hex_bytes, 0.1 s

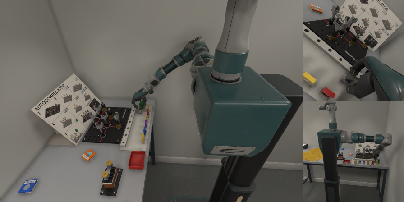R -113 640 862, 0 100 0, -100 0 -1, 34, tips 15 22 125, 23 71 125, 6 71 125, -10 40 66, -21 39 60. Base. Camera 698, -3 57 82, 100 5 0

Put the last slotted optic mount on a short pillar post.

806800830800800800A5C800800800800800800800800800800800800800800800800800800
